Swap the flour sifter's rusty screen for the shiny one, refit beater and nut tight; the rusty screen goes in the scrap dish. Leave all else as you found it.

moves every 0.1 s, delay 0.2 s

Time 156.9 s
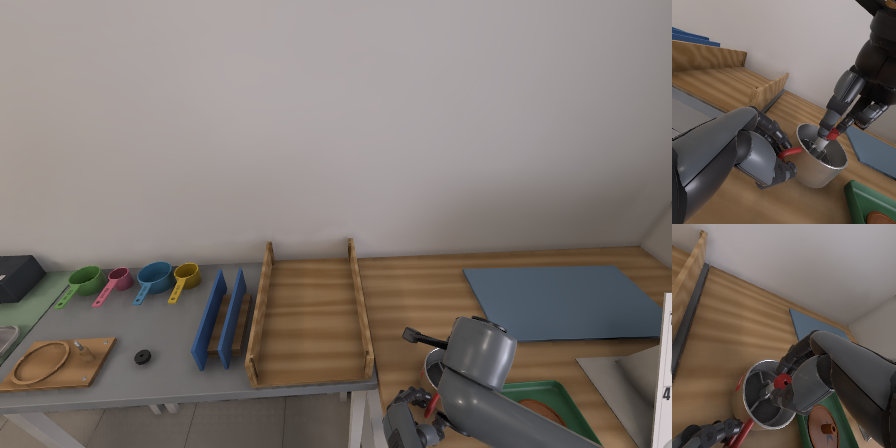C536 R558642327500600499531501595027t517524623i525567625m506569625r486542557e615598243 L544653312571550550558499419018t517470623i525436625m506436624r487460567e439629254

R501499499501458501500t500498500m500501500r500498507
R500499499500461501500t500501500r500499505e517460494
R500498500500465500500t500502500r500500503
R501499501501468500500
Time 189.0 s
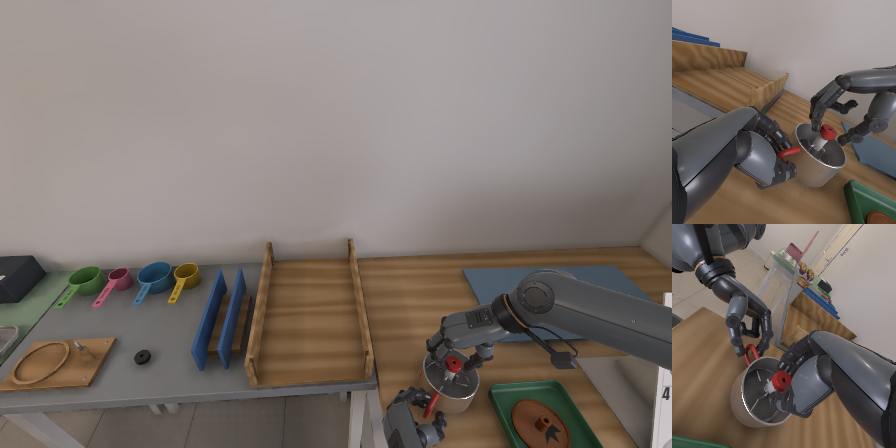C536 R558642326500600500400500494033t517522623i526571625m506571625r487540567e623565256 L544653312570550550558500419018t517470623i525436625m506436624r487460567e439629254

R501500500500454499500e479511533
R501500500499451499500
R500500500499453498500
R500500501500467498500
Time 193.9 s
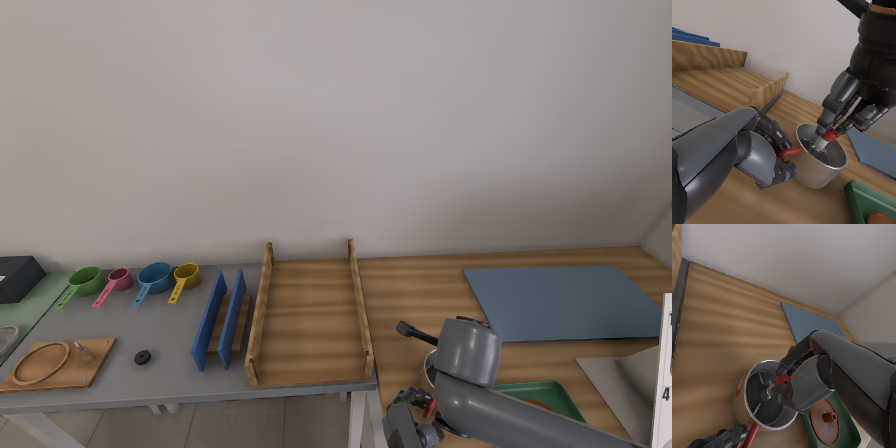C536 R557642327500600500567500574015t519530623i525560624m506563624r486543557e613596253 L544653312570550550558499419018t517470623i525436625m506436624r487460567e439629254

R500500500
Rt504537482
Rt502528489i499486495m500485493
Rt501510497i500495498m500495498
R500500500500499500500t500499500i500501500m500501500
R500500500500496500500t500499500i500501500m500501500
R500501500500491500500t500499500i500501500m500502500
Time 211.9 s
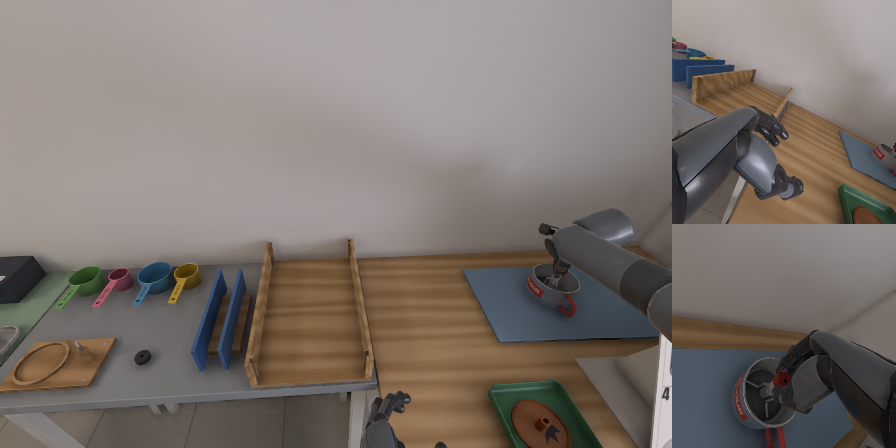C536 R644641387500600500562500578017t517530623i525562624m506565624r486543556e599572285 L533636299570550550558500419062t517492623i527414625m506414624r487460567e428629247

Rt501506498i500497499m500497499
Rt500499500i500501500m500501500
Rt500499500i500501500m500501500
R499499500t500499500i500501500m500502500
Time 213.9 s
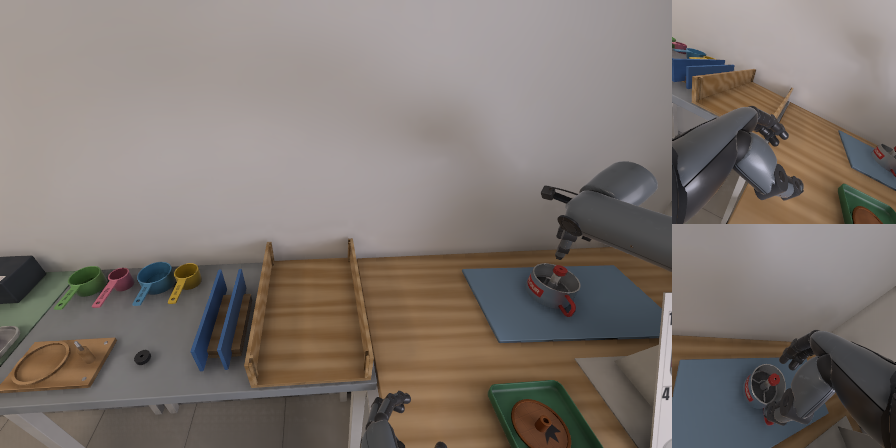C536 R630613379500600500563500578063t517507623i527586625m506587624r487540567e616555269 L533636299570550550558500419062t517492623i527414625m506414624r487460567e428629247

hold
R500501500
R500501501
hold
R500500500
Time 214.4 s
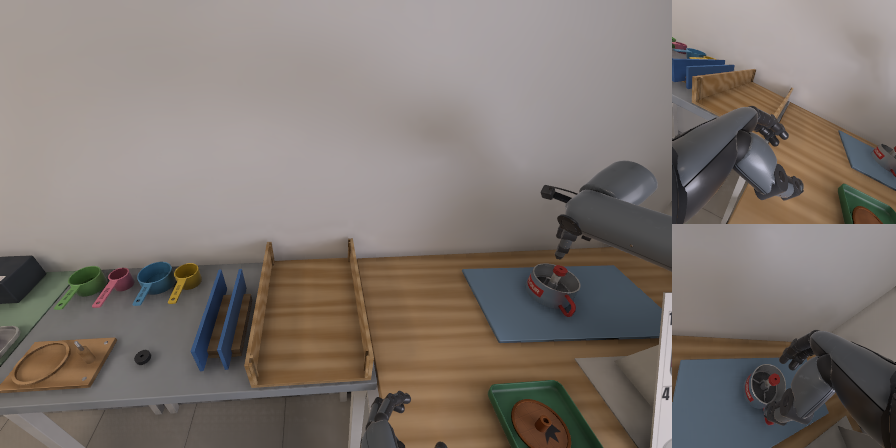C536 R630613379500600500562500578063t517507623i527586625m506587624r487540567e616555269 L533636299570550551558500419062t517492623i527414625m506414624r487460567e428629247

hold
hold
hold
hold
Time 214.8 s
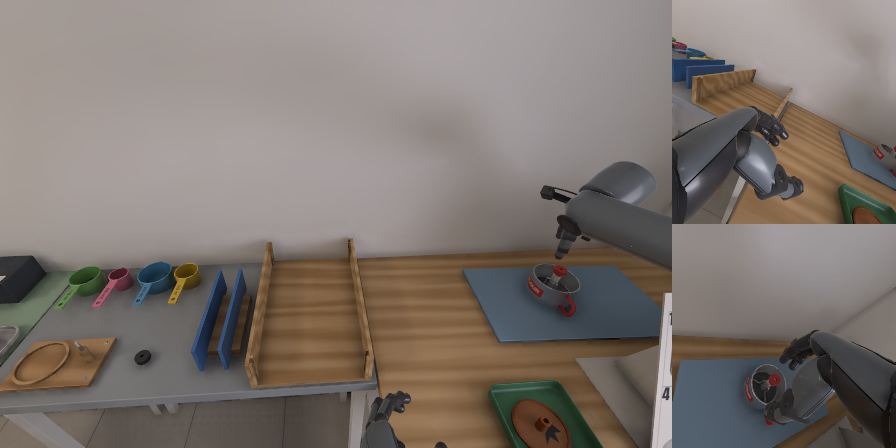C536 R630613379500600500562500578063t517507623i527586625m506587624r487540567e616555269 L533636299570550551558500419062t517492623i527414625m506414624r487460567e428629247

hold
hold
hold
hold
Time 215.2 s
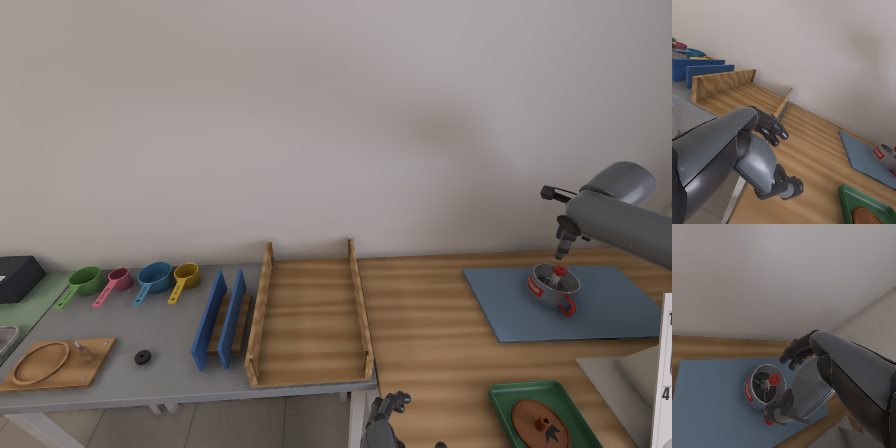C536 R630613379500600500562500578063t517507623i527586625m506587624r487540567e616555269 L533636299570550551558500419062t517492623i527414625m506414624r487460567e428629247

done
